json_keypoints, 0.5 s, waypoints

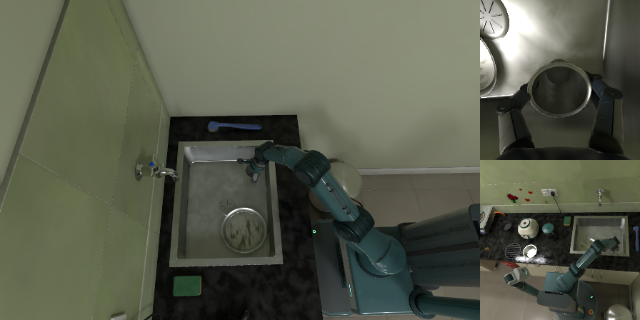R 471 -383 96, 18 -1 -98, -7 -100 -1, 57, tips 0 -37 122, 10 33 123, -10 35 123. Camera 549 63 1256, -2 -40 -92, -100 2 1
{"arm": {"points": [449.9, -382.1, 213.8, 473.6, -344.7, 95.9, 468.5, -421.2, 95.5], "thumb": [0.0, -37.4, 121.9], "index": [9.7, 32.9, 123.3], "middle": [-9.7, 34.5, 123.0]}}

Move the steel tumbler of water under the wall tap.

{"arm": {"points": [528.0, -342.3, 213.5, 558.0, -319.3, 95.4, 538.8, -378.4, 95.4], "thumb": [0.0, -23.3, 120.9], "index": [9.7, 19.9, 121.3], "middle": [-9.7, 20.4, 121.0]}}
